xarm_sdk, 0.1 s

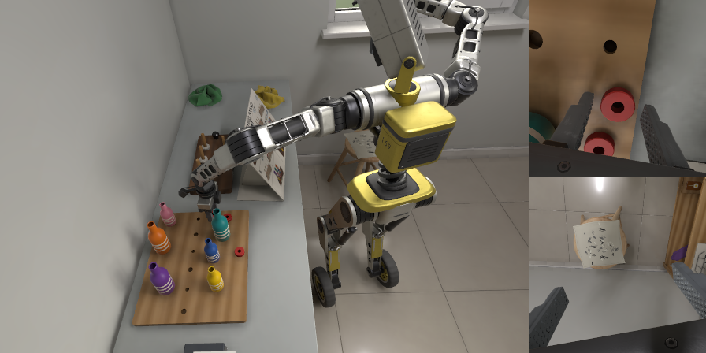R 498 -239 362, 0 0 -100, 0 100 0, 110. L 107 641 36, 0 0 -100, 92 -39 0, 50. Base. Camera -667 603 1003, 67 -15 -73, -27 -96 -5
right.set_servo_cartesian([498.4, -238.5, 362.4, 180.0, 0.0, -180.0])
right.set_gripper_position(850)
left.set_servo_cartesian([107.0, 641.4, 36.2, -180.0, -0.2, 67.2])
left.set_gripper_position(390)
base.move(0.0, 0.0, 0.0)

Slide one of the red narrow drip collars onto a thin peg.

right.set_servo_cartesian([498.4, -238.7, 362.3, 180.0, 0.0, -180.0])
left.set_servo_cartesian([107.0, 641.4, 32.1, -179.9, -0.3, 67.1])
